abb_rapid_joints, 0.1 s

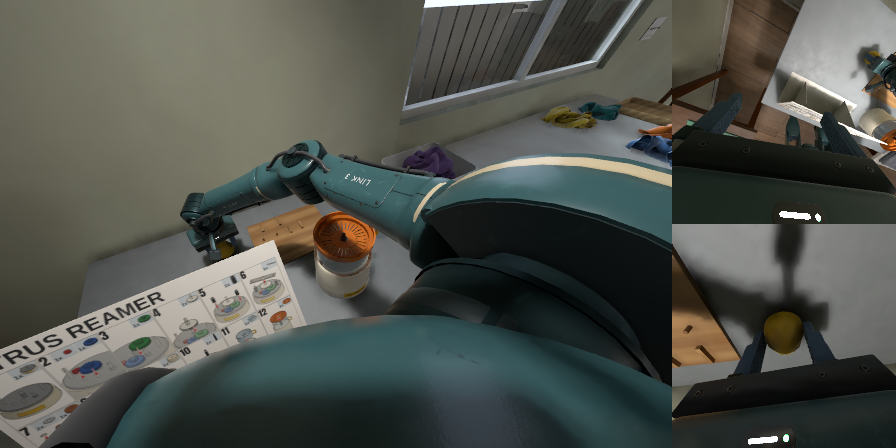R joints 78 4 -115 46 -93 53 -127, 619 -68 827, 26 0 -97, 8 100 2, 52. L joints 114 45 -86 72 -79 115 -149, 505 314 1252, 0 0 -100, 0 -100 0, 110. Torso joints 458. Base. Head -42 48. Camera 88 -53 1384, 50 -45 -74, -67 -74 0
T_ROB_R: MoveAbsJ [78.1,3.9,-115.3,45.5,-92.6,52.8,-126.8], vmax, fine, tool0;
T_ROB_R: g_MoveTo 51.8;
T_ROB_L: MoveAbsJ [114.2,45.0,-86.1,72.4,-79.1,115.0,-149.4], vmax, fine, tool0;
T_ROB_L: g_MoveTo 110.0;
Set_torso [457.8];
Set_base [0.0,0.0,0.0];
Set_head [-42.1,48.0];

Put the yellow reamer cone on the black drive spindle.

T_ROB_R: MoveAbsJ [82.7,7.3,-115.3,53.3,-93.1,55.3,-121.9], vmax, fine, tool0;
T_ROB_R: g_MoveTo 41.9;
T_ROB_L: MoveAbsJ [114.2,45.0,-86.1,72.5,-79.1,115.0,-149.4], vmax, fine, tool0;
Set_base [0.0,0.2,0.0];
